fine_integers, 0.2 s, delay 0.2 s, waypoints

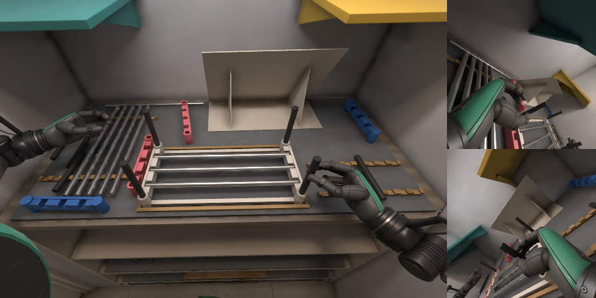R 414 -102 136, 8 100 2, 100 -8 2, 8, tips 17 35 123, 24 58 126, 7 58 125, -10 43 56, -22 42 51. L 436 452 156, 18 -98 0, -98 -18 8, 27, tips 15 -26 125, 24 -68 125, 6 -68 126, -10 -40 66, -21 -39 59. Base. Head 14 43. Camera 106 21 502, 66 18 -73, 25 -97 -2
41385,-10197,13573,-12447,-11739,-12930,847,1739,3488,12348,2446,5849,12556,706,5821,12514,-998,4262,5601,-2195,4158,5073,43648,45245,15555,13704,-10543,12863,2683,1481,-2599,12463,2372,-6773,12513,639,-6791,12557,-964,-4033,6625,-2114,-3906,5937,0,0,0,2502,7508

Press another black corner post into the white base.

41443,-10349,11872,-12695,-11749,-12693,0,2385,8542,8733,1777,2851,10910,387,2956,10678,-953,4159,5673,-2127,4106,5154,43792,45202,15448,13674,-10567,12895,2792,1471,-2611,12463,2362,-6805,12509,629,-6849,12570,-970,-4003,6581,-2092,-3900,5941,44,-27,9,2506,7500
